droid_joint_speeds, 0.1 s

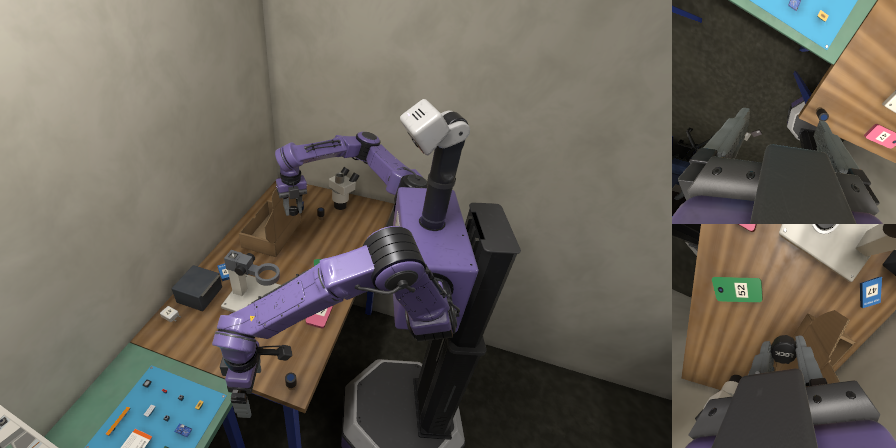R joints 100 63 94 110 -37 -126 -19, 467 -273 243, 0 0 -100, 93 36 -1, 34. L joints 161 15 -12 105 4 -63 8, 470 380 227, 0 0 -100, 0 -100 0, 94. Torso joints 740. Base. Camera 262 822 1084, 4 -77 -63, -100 -6 2

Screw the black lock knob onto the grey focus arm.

[0.05, -0.80, 0.06, -0.80, 0.12, -0.17, -0.08, 0.75, 0.00, 0.00, 0.00, 0.00, 0.00, 0.00, 0.00, 0.00, 0.001, 0.000, 0.000, 0.00]
